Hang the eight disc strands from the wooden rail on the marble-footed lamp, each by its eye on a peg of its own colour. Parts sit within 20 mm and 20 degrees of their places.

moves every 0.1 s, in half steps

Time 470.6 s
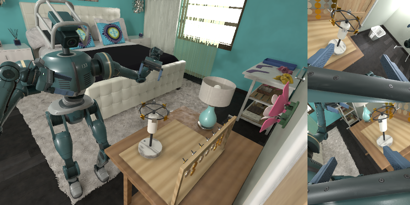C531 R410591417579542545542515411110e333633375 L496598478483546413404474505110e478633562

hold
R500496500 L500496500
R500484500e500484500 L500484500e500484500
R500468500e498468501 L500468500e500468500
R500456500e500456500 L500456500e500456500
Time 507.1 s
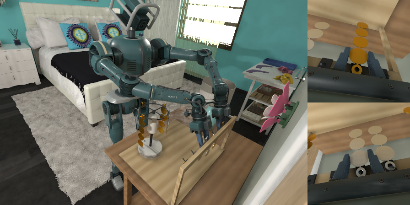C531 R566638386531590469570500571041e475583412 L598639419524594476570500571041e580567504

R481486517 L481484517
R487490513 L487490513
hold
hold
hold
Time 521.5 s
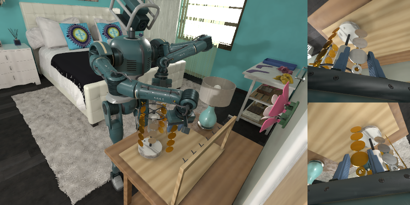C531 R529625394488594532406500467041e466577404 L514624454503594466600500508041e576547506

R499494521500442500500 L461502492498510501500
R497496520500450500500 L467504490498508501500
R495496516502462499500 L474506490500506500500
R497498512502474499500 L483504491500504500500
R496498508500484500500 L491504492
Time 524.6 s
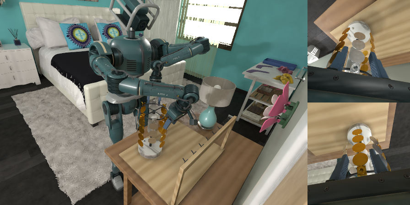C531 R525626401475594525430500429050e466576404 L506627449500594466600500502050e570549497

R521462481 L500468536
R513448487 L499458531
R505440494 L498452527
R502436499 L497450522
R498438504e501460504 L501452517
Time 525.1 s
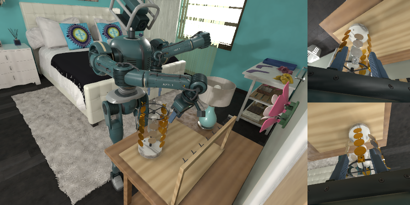C531 R528612399476594525430500429050e471569408 L505615457500594465600500502050e572542504

R496442505e496454505 L501456514
R495458504e492468503 L499468508
R495474504 L500480503
R497488500 L500490500
L500498500500502500500
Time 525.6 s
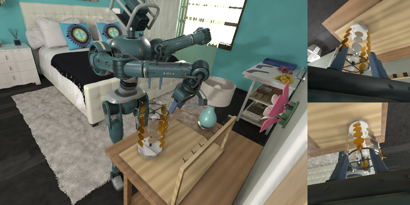C531 R527602399475594524430500429050e470561409 L505608459500594466600500502050e572538508

hold
hold
hold
R500500500
hold
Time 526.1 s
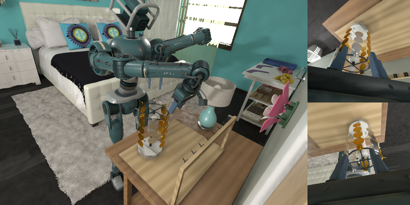C531 R528602399475594524430500429050e470561409 L505608459500594466600500501050e572538508

hold
hold
hold
hold
hold
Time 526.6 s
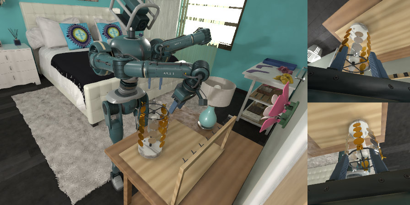C531 R528602400475594524430500429050e470561409 L505608459500594466600500501050e572538508

done
